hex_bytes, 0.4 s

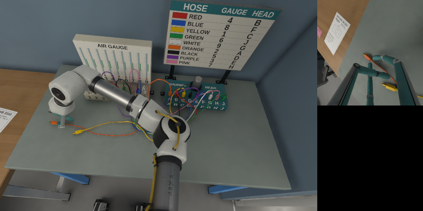R -409 656 327, -51 86 4, 86 51 -7, 44, tips 0 53 154, 13 8 200, -14 8 199. Base. Camera 692, 5 84 54, 100 -6 0

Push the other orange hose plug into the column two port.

7D98368C97FE814817C01800800800800800800800800800800800800
